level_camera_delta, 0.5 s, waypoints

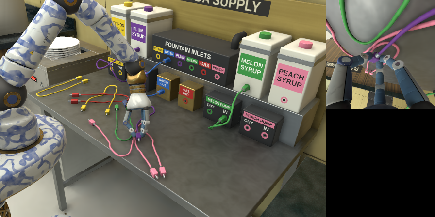R -52 618 907, 14 88 -46, 98 -4 22, 10, tips 0 -29 146, 6 0 148, -5 0 148. Base. Camera 648, 2 49 87, 100 -4 0

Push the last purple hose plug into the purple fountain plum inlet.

R500489500500500500525t500528487i462481463m537481463
